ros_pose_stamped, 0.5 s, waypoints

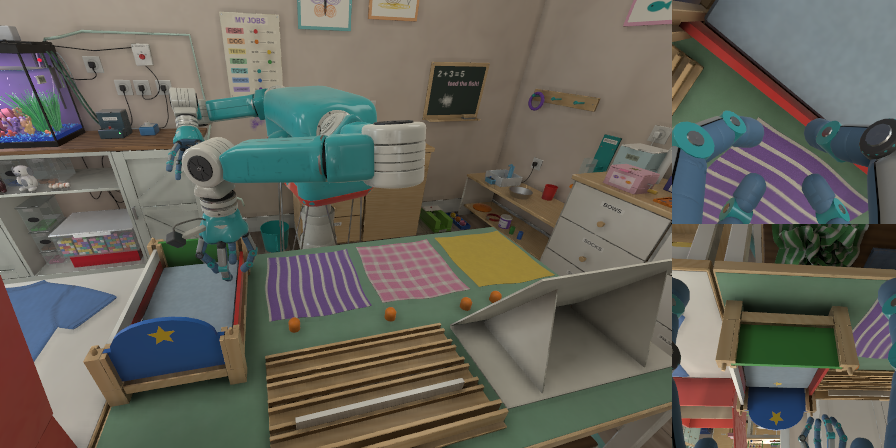R 396 7 226, 7 55 -83, -62 67 40, 126, tips 0 -73 123, 72 0 123, 0 72 123, -72 0 123. L 363 435 168, 1 0 -100, 96 -29 1, 36, tips 0 25 123, 25 0 123, 0 -25 123, -25 0 123. Base. Camera 386 953 546, -38 -78 -50, -91 42 3
right_pose: {position: {x: 0.3959, y: 0.0075, z: 0.2260}, orientation: {x: -0.307, y: 0.906, z: 0.262, w: 0.128}}
right_gripper: {position: 0.1261}
right_thumb: {thumb_x: 0.0000, thumb_y: -0.0726, thumb_z: 0.1232}
right_index: {index_x: 0.0724, index_y: 0.0000, index_z: 0.1233}
right_middle: {middle_x: 0.0000, middle_y: 0.0724, middle_z: 0.1233}
right_ring: {ring_x: -0.0724, ring_y: 0.0000, ring_z: 0.1233}
left_pose: {position: {x: 0.3627, y: 0.4349, z: 0.1684}, orientation: {x: 0.804, y: 0.595, z: 0.005, w: 0.002}}
left_gripper: {position: 0.0363}
left_thumb: {thumb_x: 0.0000, thumb_y: 0.0249, thumb_z: 0.1227}
left_index: {index_x: 0.0247, index_y: 0.0000, index_z: 0.1234}
left_middle: {middle_x: 0.0000, middle_y: -0.0248, middle_z: 0.1234}
left_ring: {ring_x: -0.0248, ring_y: 0.0000, ring_z: 0.1227}
base: {forward: 0.0000, left: 0.0000, turn_left: 0.000}

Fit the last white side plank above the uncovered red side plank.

right_pose: {position: {x: 0.3960, y: 0.0074, z: 0.2260}, orientation: {x: -0.307, y: 0.906, z: 0.262, w: 0.128}}
left_pose: {position: {x: 0.2361, y: 0.5869, z: 0.1496}, orientation: {x: 0.635, y: 0.773, z: 0.003, w: 0.002}}
left_gripper: {position: 0.0361}
left_thumb: {thumb_x: 0.0000, thumb_y: 0.0248, thumb_z: 0.1228}
left_index: {index_x: 0.0246, index_y: 0.0000, index_z: 0.1235}
left_middle: {middle_x: 0.0000, middle_y: -0.0247, middle_z: 0.1234}
left_ring: {ring_x: -0.0254, ring_y: 0.0000, ring_z: 0.1228}
